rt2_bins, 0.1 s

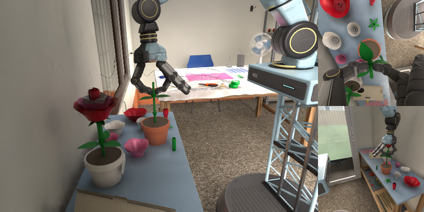R 637 51 996, -4 7 -100, -94 34 6, 9, tips 0 -18 158, 30 120 161, 0 14 160, -30 120 161. Camera 721 787 1213, -13 -93 -34, -99 15 -4

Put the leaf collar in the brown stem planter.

0 128 128 116 128 128 128 244 128 128 128 128 127 129 128 128 128 128 127 129
